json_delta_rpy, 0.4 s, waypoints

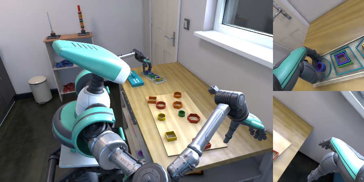R 591 -349 194, 0 0 -100, 100 -1 0, 96, tips 15 -12 123, 21 106 124, 4 106 125, -13 107 122, -28 104 102. L 559 703 26, -1 3 -100, -87 -49 0, 35, tips 15 -21 125, 24 -71 125, 6 -70 126, -10 -40 64, -22 -39 58. Base. Camera 115 -746 696, 20 84 -50, 97 -25 -5

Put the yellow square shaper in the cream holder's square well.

{"right": {"position": {"x": -0.1, "y": -0.6, "z": -0.7}, "rotation": {"roll": -0.1, "pitch": 0.0, "yaw": 0.4}}, "left": {"position": {"x": -5.1, "y": -19.3, "z": 40.0}, "rotation": {"roll": 0.0, "pitch": -0.1, "yaw": 0.0}, "grip": 0.58, "thumb": {"thumb_x": -0.1, "thumb_y": 9.3, "thumb_z": 0.0}, "index": {"index_x": 0.0, "index_y": -11.7, "index_z": 0.0}, "middle": {"middle_x": 0.0, "middle_y": -12.4, "middle_z": 0.1}, "ring": {"ring_x": 0.0, "ring_y": 0.0, "ring_z": 2.1}, "little": {"little_x": 0.0, "little_y": 0.0, "little_z": 1.0}}}
